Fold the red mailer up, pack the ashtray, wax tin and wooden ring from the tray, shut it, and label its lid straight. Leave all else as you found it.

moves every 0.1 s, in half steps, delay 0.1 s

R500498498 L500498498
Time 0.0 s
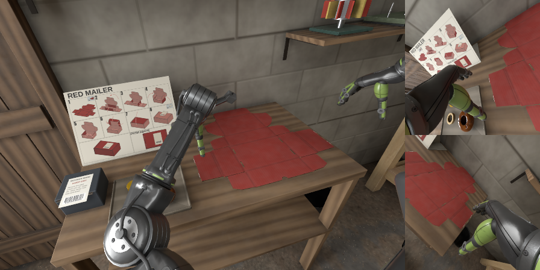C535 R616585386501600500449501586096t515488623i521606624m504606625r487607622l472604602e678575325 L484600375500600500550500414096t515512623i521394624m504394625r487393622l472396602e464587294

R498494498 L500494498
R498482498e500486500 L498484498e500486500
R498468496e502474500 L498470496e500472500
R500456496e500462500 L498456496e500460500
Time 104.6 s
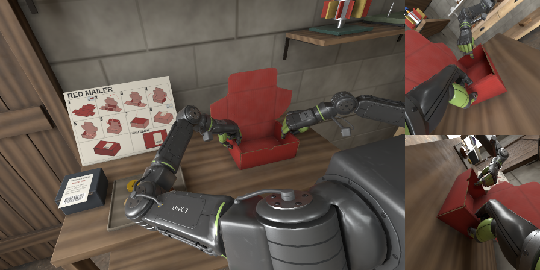C535 R573625409474590536404478486000t512536623i517555624m507546561r490543556l478542551e677595368 L519620396533594512412535468000t513461622i516443624m507455563r489457556l478458551e461601317

L503500503t505474488
hold
hold
L508504502506496508500
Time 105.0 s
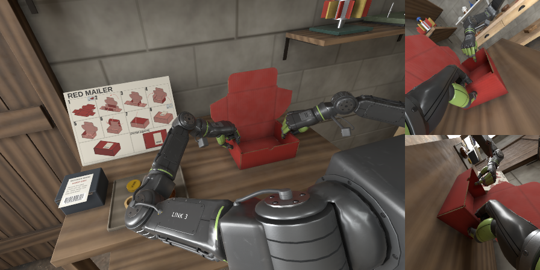C535 R573625409474590536404478486000t512536623i517555624m507546561r490543556l478542551e677595368 L519620396537592514414540468000t513461622i516443624m507455563r489457556l478458551e462603315

L512510501514494518500t504479491i504522489m500500499
L514512502518492526500t503482493i503518491
L512518501520492526500t503484494i503516493
L513524499520492524500t503486495i503514494e487492480
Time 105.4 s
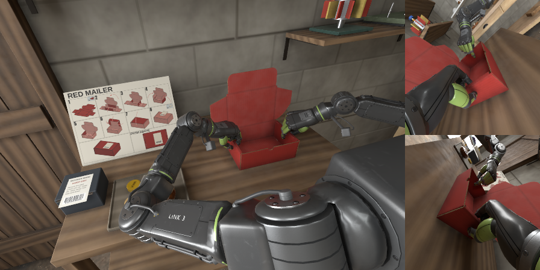C535 R573625409474590536404478486000t512536623i517555624m507546561r490543556l478542551e677595368 L519621396520594527410529467000t513462622i516444623m507455562r489457556l478458551e459601312

L510530501519494522500t503487496i502513495
L510532501518496517500t504488496i502512495
L510532503515496512500i501511495
L508534502506498508500i502510496
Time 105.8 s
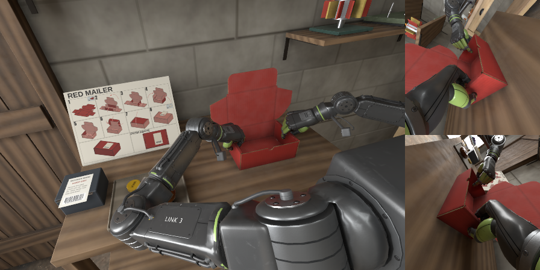C535 R573625409474590536404478486000t512536623i517555624m507547561r490543556l478542551e677595368 L520623396506591542409522466000t511464622i517445623m507455561r489457556l478458551e457600308

L506538502t505487496i501509497
L504540501
L504540501i501508497
hold
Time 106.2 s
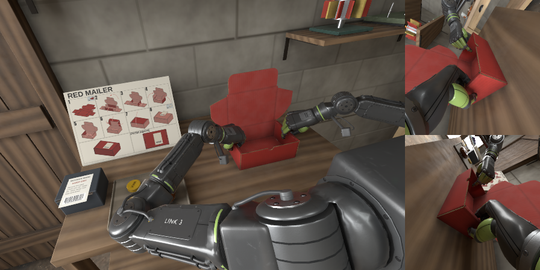C535 R573625409474590536404477486000t512536623i517555624m507547561r490543556l478542551e677595368 L520623396505590544408522466000t511465622i517446623m507454561r489457556l478458551e457600308

L504540501
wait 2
R501534502 L504534501
R502528501t504511497i501491496 L504530501
R502524501t501504499i500497499m500500501 L504524501
R499518502t500499500i500501500 L504520501t504490497i501505498m500500502
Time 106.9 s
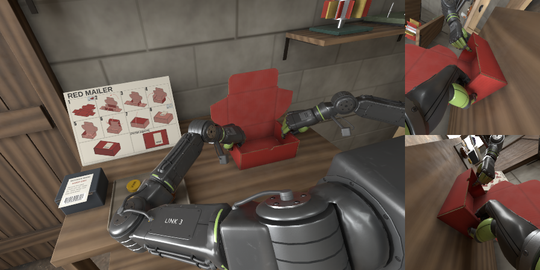C535 R573625409474590536403478486000t512536623i517555624m507546561r490543556l478542551e677595368 L520623396505590543408521466000t511465622i517446623m507454560r489457556l478458551e457600308

R501512502t500497500i500503500 L504514501t501497499i500502499m500500501
R502506501t501500500i500501500 L504508501t500501500i500499500m500499500
R502498501t501498500i500502500m500500501 L503500503t500503500i500497500
R502488501t501494500i499506500m500499503r500499502l500499501 L502490501t500501500i500499500
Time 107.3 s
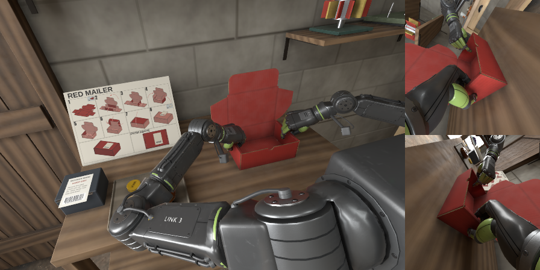C535 R573625409475590535403479486003t512534623i517558624m507547561r490543556l478542551e677595369 L520623396505591542408521466002t510467622i517445623m507454560r489457556l478458551e457600309

R501478498t503491501i499508501m499499506r500499504l500499504 L502478499t501502500i500497500
R502468494i498508501m499497508l500499503 L501466496t501505500i499495501m500500502r500501501l500501501
R507448491496502499500t502495501i499506501m500497506r500499507l501499505 L498446491498498499500t503506501i499491502m500502506r500500503l500500503
R515430492490502497500t501496500i499506500m500500504r500499505 L492430485492498498500t503507501i499490502m500502508r500500504l500501503
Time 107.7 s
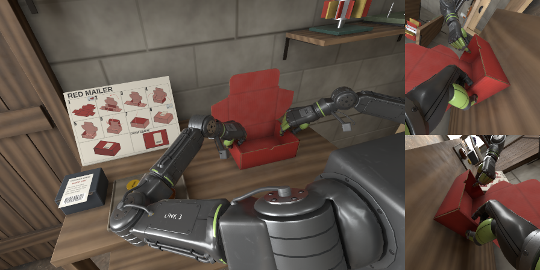C535 R574620409475591534403479486014t514526624i516566625m506544568r490541560l478541554e677592370 L520618396505591541408521466008t511470623i516440623m507454562r490458557l478459552e456597310

R528430489483506493500m500500502r500499505l500500503 L481430478482494497500i499492501m499502508r500501503l501503504
R539440486474510491500t500497500i499504500m500500502l500500502 L473440472472490496500t501505501i499493501m499500503r501503504l501502505
R544452485470510490500m500499503l500500502 L467450468468490495500t501504501m500500502r500502504l500500503
R541458486470510490500m500500502 L469458471469490493500m500500502r500502503l500499503
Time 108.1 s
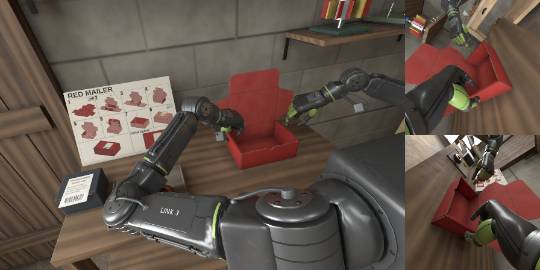C535 R580606406482596521402482494020t515522624i515571625m506544572r490540565l478540558e678585371 L516605391506596527411517458019t514477624i515430625m506456569r490460562l478461557e454589311

R525476490481506493500m500500502 L481476480480494497500i500499500m500500502r500500502l500500502
R509490496492502498500l501499501 L494492492492498500500m500500502r500500502
Lm500500502
Lm500500502r500500502
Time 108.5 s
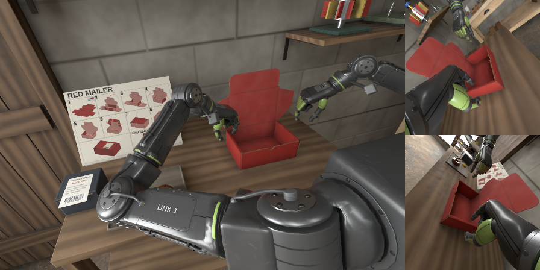C535 R585602404486598510401486500021t515522624i515572625m507543574r490540566l479539559e679583371 L512601387507599515413514453022t515479624i515428625m506456572r490460565l478461559e454587312

L501498498m500500502l501500500
hold
R501500498 L499498496
R501502498 L500496494
hold
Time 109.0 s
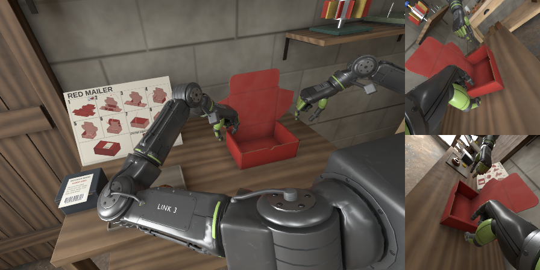C535 R585602404486598510401486500021t515521624i515572625m507543574r490540566l479539560e679583371 L512600387507599515413514453022t515479624i515428625m506456574r490460566l479461559e453587311

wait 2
Lt500501500i500497500m500500502
Lt500510502i501488502m499501514
Lt500522501i503477501m498485536
Lt501529499i505473499m498456547
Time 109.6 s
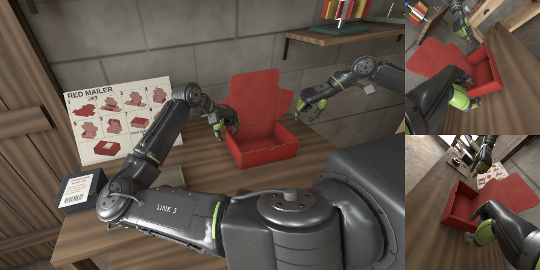C535 R585603405486598510401486500021t515521624i515572625m507543574r490540566l479539560e679583371 L512600387507599515413514453030t514484626i515420627m506458582r490460566l479461559e453587311

Lt501524497i507479497m500444536
Li506488498m502452516
Lm502474502
Lm501489499
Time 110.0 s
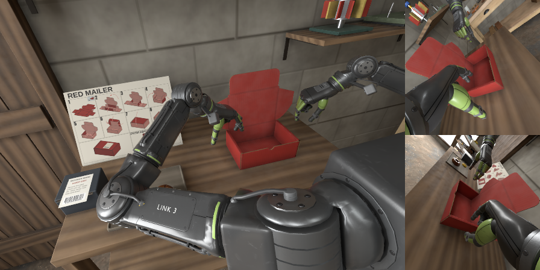C535 R585603405486598510401486500021t515521624i515572625m507543574r490540566l479539560e679583371 L512600387507599515413514453096t515511623i523394624m506400626r490460566l479461559e453587311

hold
Rt500498501i500503501m500500502
Rt500490502i501511502m499502516r500499508l500500502
Rt500478501i503522501m498519539r499502529l501497517
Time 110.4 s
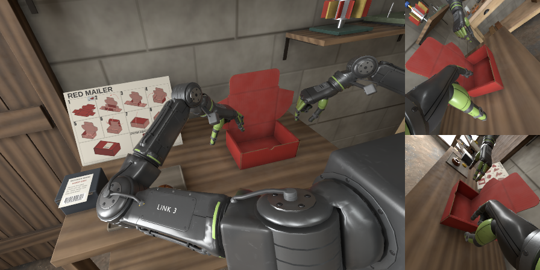C535 R585603405486598510401486500023t515520625i515574626m507543575r490540566l479539560e679583371 L512600387507599515413514453096t515512623i524396625m506394625r490460566l479461559e453587311

Rt501473499i503527498m496544547r497535553l498515542
Rt501476497i505521497m498553534r496561547l493549545
Ri504513497m500541513r498558526l492563526
Ri503505499m501522501r500537503l493549503
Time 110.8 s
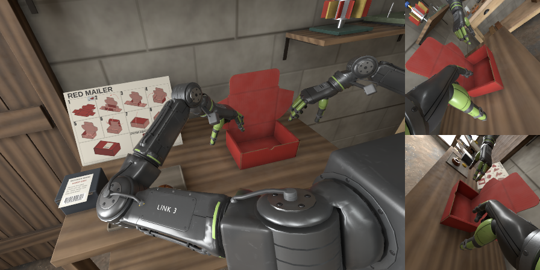C535 R585603405486598510401486500088t515492624i519603625m503588626r487581623l475566608e679583371 L512600387507599515413514453096t515512623i524396625m506394625r490460566l479461559e453587311

Rm501513499r501516498l500521495
Rl500509496
Rm500504500l501505497
hold
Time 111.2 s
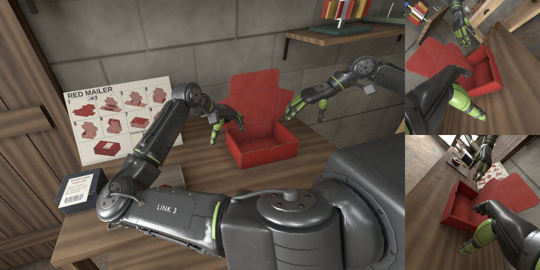C535 R585603404486598510401486500096t515488623i521606624m504606625r488607622l472603603e679583371 L512600387507599515413514453096t515512623i524396625m506394625r490460566l479461559e453587311

hold
R508490500499500502500t500502501i500498501m500497500r500497500l499500500 L471502477499496502500t500499500m500501500
R516482502497500503500t500505501i500495501m500495500r500495500l500498501 L441506459497492503500i501500500
R516476502496500505500m500495500r500495500 L427508449497490503500i500499500
R516476502496498505500t500506501m500499500r500494500l500498501 L429508449497490503500t500499500i500499500m500501500
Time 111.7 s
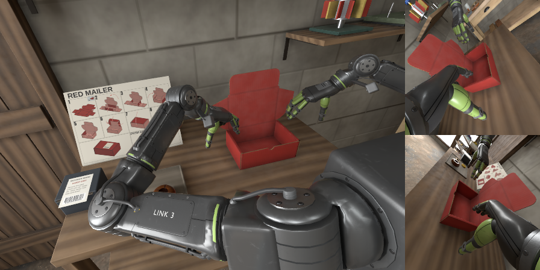C535 R587600405484598509401484500096t515491624i521602625m504603625r488603622l472600605e680582370 L504601381505599515414512450096t515511623i524397625m506394625r490460566l479461559e449585300

R518480503497498503500t500511502i500496501m500498500 L430510452496490505500i500499500
R519480505495500503500t500503501i500498501r500495500l499498501 L430512452496490505500t500499501i500501500m500502500e484466423
R517478505495500505500t500507501i500496501m500497500 L430512452496490505500
R518478503496500505500t500500499i500497499m500494500r500495500l500497501 L430512452496490505500t500499501i500501500m500502500
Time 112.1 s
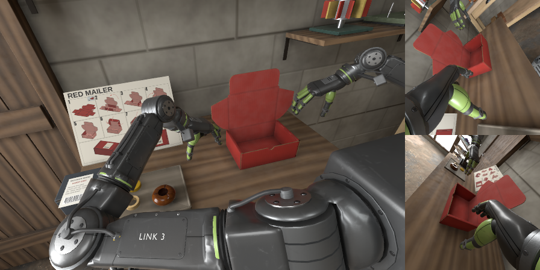C535 R590596406481598506402481500086t515499625i521599626m504600625r488597622l472596606e682581369 L489604371501599513418508443096t515511623i524397625m506396625r490460566l479461559e446579283

R518478503496500505500i500498499 L430516452497490503500
R518480503497500503500t499500499i500494499m500495500r500495500l500497501e507488496 L432516452497490503500t500498500i500501500m500501500
R517480505497500503500t499503500i500496500m500495501r500496500 L430516452496490505500
R517478505496500505500t500504500i500495500m500495500r500495500l499498500 L430516452495490505500t500498501i500502501m500501501
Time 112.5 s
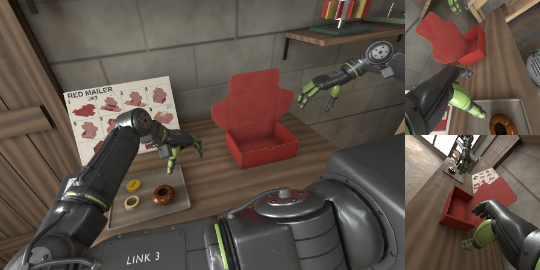C535 R594592407478597504403478500078t515500625i521593625m504594625r488592621l473590609e683580368 L473608361497599511423504437096t515510624i524398625m506397625r490460566l479461559e446570268

R520478503496498505500t500504500i500495500m500495500r500496500 L430516452495490505500i500501501
R518480503496498505500t500503500m500495500 L436514455496490505500m500501500
R512486501497500503500t500503500i500497500 L460508470
Rt500504500i500498500m500499500
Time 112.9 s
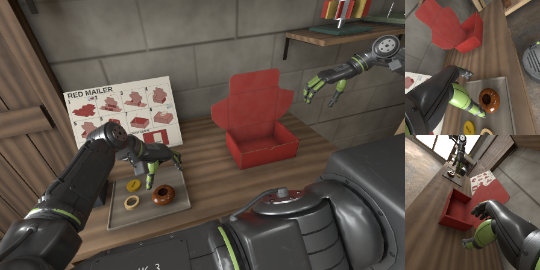C535 R597587408474596501404474500068t515505625i521587625m504588625r488588621l473585610e684579367 L459611351493599508427500431094t515507625i524399626m506398626r490460566l479461559e448562259

Rt500502500i500499500m500499500 L501498498
Rt500505500i500496500m500498500
Rt500500499i501500500m500499500
Rt500499500i500501500
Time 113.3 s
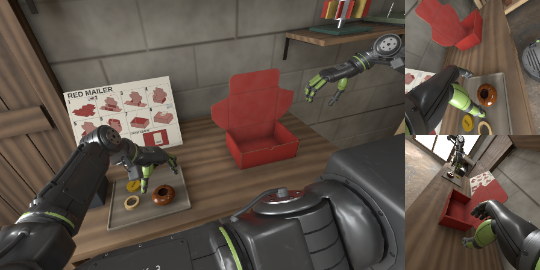C535 R597587408474597500403474501061t515509624i521585625m504586625r488587621l473585610e684579367 L458611351493599507427500431094t515508624i524399626m506399625r490460566l479461559e448562259

Rt500498500i500502500
hold
L502498501
hold
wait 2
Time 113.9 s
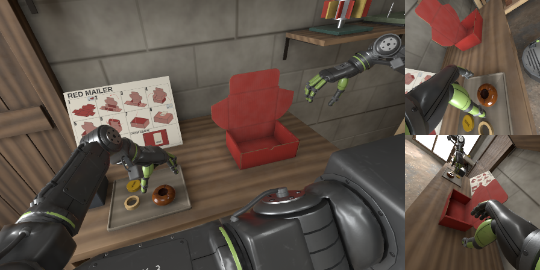C535 R597587408474597500403474501064t515507624i521586625m504586625r488587621l473585610e684579367 L458611351493599507427500431094t515508624i524399626m506399625r490460566l479461559e448562259

L502522499t500498500i500498499m500501500
L502546501t500493501i500501500m500504500r500499498l500500499
L502552501t500499500i500499499m500501500r500499500l500500501
L500544500t500494501i500499500m500504500r500500499l500500499
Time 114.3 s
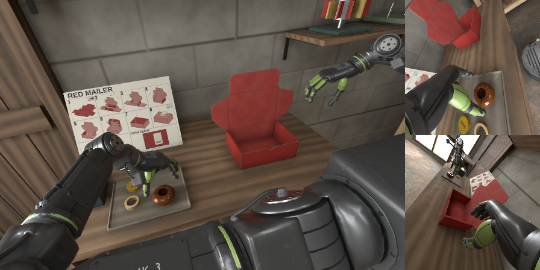C535 R597587408474597500403474501064t515507624i521586625m504586625r488587621l473585610e684579367 L458619351493599507427500431086t515503625i523403627m506401625r490460565l479461559e448563260

L502542499t500501499m500501500r500500501l500500501
L502542499t500499499i500498498m500503500
L503536497i500500499
L501526498i500501499
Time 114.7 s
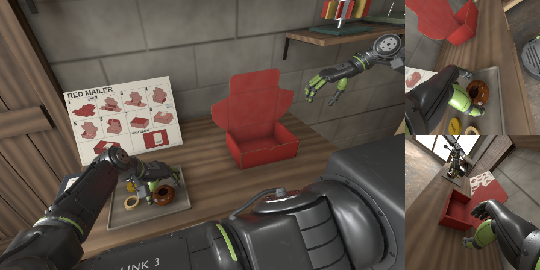C535 R597587408474597500403474501064t515507624i521586625m504586625r488587621l473585610e684579367 L458628351493599507427500431085t516503624i523401626m506403625r490460566l479461560e448565261

L501512498i500502500
hold
L502498499
Lt500492500i500505500m500506500
Lt500486500i500511500m500512500
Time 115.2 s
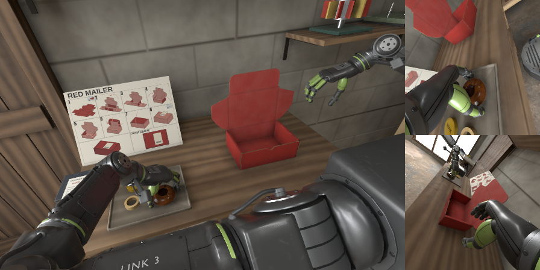C535 R597587408474597500403474501064t515507624i521586625m504586625r488587621l473585610e684579367 L458630351493599507427500431084t515503624i523403626m506404625r490460566l479461560e448565261

Lt500486500i500511500m500512500
Lt499500500i500511500m500510500
Lt499496501i500499500m500501500l500500499
Lt500487500i500500501m500503499r500500498l500500498
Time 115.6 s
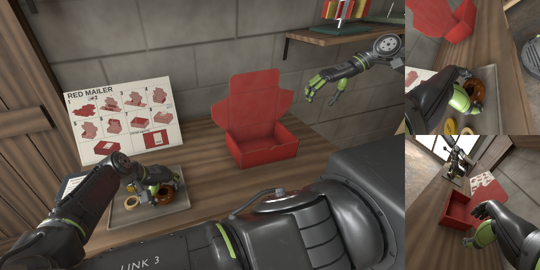C535 R597587408474597500403474501064t515507624i521586625m504586625r488587621l473585610e684579367 L458630351493599507427500431068t515497624i523414626m506414626r490460566l479461560e448565261

Lt501477499i500501500m500504499r500500497l501500497
Li499506500m500508499
Lt501483499i499508500m500511499r500500497l501499497
L501492498i499509500m500512499r500500497
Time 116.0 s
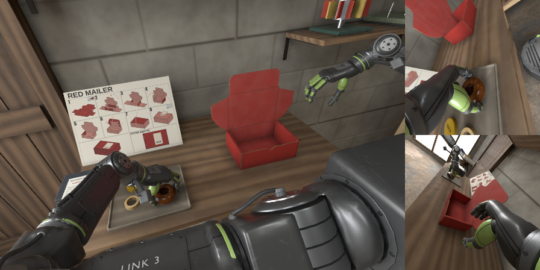C535 R597587408474597500403474501064t515507624i521586625m504586625r488587621l473585610e684579367 L458630351493599507427500431065t516491624i524411626m506410625r490460563l479461557e448565261

L501486498l500500498
L502474499r500500497l500500498
L502462501500498500500
L500450500i499507500r500499497l500499498
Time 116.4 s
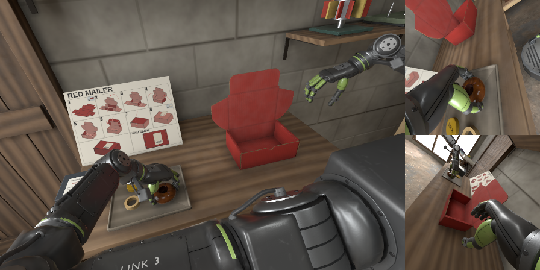C535 R597587408474597500403474501064t515507624i521586625m504586625r488587621l473585610e684579367 L458627351493599507427500431065t516491625i524412626m506411625r490460560l479460554e448564260

L501448498
L502466499t500483499r500499498l500499498
hold
Lr499499498
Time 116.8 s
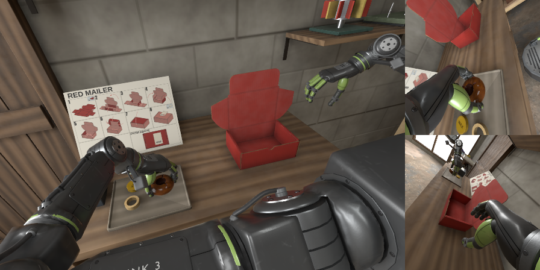C535 R597587408474597500403474501064t515507624i521586625m504586625r488587621l473585610e684579367 L458619351493599507428500431065t516491625i524412626m506411625r490459558l478459552e448563260

L500498500
Rt500505500i500495500m500495500r500495500l499501499 L506494502500502500500
Rl499501499 L536478520500506500500
Ri500495500m500495500r500495500l499501499 L567464541500512500500
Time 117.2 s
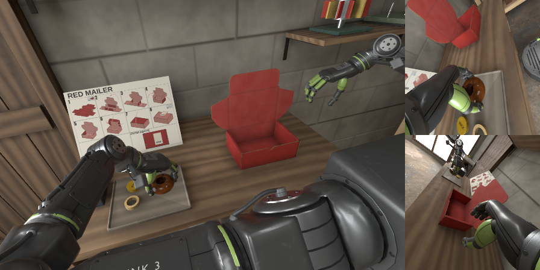C535 R597587408474597500403474501057t515510625i521583625m504583625r488584621l473583611e684579367 L461617353493599507426500432065t516492625i524412626m506411625r490458556l478459551e447565261

Rt500504500i500495500m500495500r500495500l499503498 L582458549500514500500
Rt500504500i500495500m500495500r500495500l499503498 L583456552502514501500
Rt500504500i500495500m500495500r500495500l499504498 L584454550502514501500e495548586
Rt500504500i500495500m500495500r500495500l499508498 L582456549500514500500
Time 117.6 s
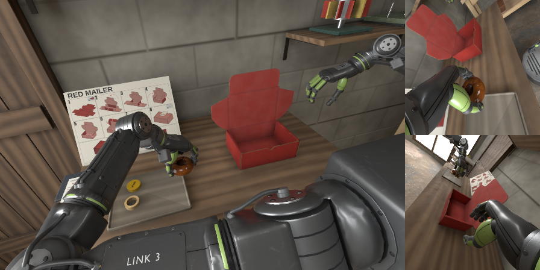C535 R597587408474597500403474501047t515515625i521577625m504577625r488578622l473582611e684579367 L479608364494599508420500440065t516492625i524412626m506411625r490458556l478459551e445576277

Rt500504500i500495500m500495500r500495500 L586462551500514500500
Rt500504500i500495500m500495500r500495500 L588468551500516500500t499483499m501511499r500499499l500499499
Rt500504500i500495500m499495500r500495500 L588476551502516501500
Rt500504500i500495500m499495500r500495500 L590484552502516501500
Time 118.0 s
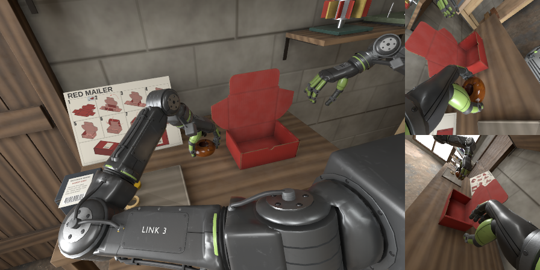C535 R597587408474597500403474501036t515519625i521571625m504571625r488572622l472590609e684579367 L497602376495599509413500450065t515492625i524412626m506411625r490458556l478458551e449583300

R501498498t500504500i500495500m500495500r500495500 L590490552500514500500
Rt500504500i500495500m500494500r500495500 L590494552501514498500
Rt500504500i500495500m500494500r500495500 L589498554502516499500
Rt500504500i500495500m500494500r500495500 L587498553502516501500
